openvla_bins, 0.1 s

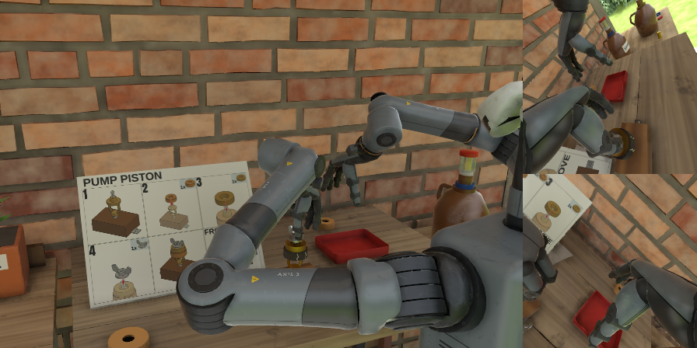R 203 50 1225, -4 94 34, -51 -31 80, 96, tips 17 -13 122, 29 106 123, 6 107 125, -18 107 121. L 103 127 1119, -1 96 29, -52 24 -82, 48, tips 16 -15 123, 26 -79 124, 6 -79 124, -13 -40 67. Camera 1425, 1 -96 -29

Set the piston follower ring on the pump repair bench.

128 128 128 128 128 128 255 128 128 128 128 128 128 128 128 128 128 128 128 128 128 128 128 128 128 129 128 128 128 128 128 128 128 128 128 128 128 128
